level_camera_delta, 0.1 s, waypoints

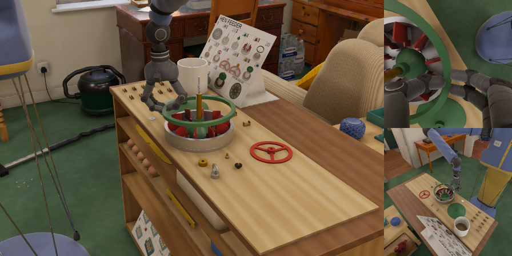R -94 610 1325, 5 100 0, -98 5 17, 6, tips 0 -16 158, 15 12 159, -15 13 160. Base. Camera 706, 0 46 89, 100 1 0

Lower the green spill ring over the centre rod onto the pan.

R501524504500500500494t500511493i500491496m500489494 B500501500
